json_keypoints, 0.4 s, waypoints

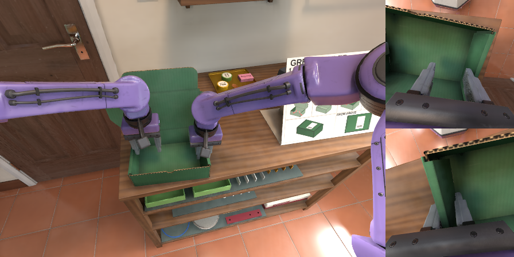R 484 -92 27, 0 2 -100, 1 100 2, 23. L 489 82 85, 0 0 -100, 0 100 0, 56. Base. Head -7 48. Camera 128 -10 558, 66 -9 -74, -13 -99 0
{"right": {"points": [483.6, -94.3, 146.7, 483.9, -113.5, 26.3, 484.1, -70.2, 27.2]}, "left": {"points": [488.9, 82.5, 205.3, 488.6, 119.8, 85.1, 488.5, 44.2, 85.5]}, "base": [0.0, 0.0, 0.000], "head": [-0.131, 0.838]}

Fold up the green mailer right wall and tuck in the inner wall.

{"right": {"points": [470.8, -93.2, 145.1, 484.7, -107.9, 25.9, 484.9, -78.8, 25.9]}, "left": {"points": [489.1, 82.5, 205.2, 488.7, 119.8, 85.0, 488.6, 44.2, 85.4]}}
